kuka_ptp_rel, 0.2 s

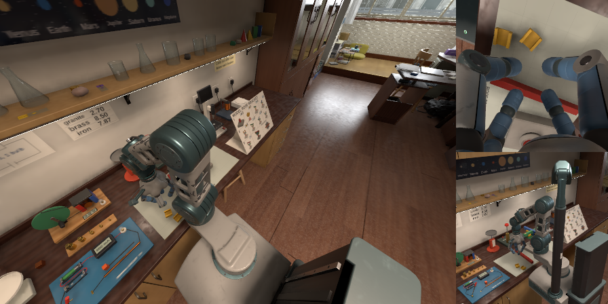R joints -2 -14 -13 145 0 48 37, 429 63 151, -1 -1 -100, 93 -36 -1, 41, tips 0 -30 157, 30 0 157, 0 30 157, -30 0 157. Torso joints 565. Base. Camera -6 105 778, 47 -51 -72, -74 -68 0

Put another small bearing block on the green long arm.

PTP_REL {A1 5.57, A2 -13.13, A3 4.41, A4 1.03, A5 0.16, A6 -5.66, A7 6.40}
GRIP(41.4)
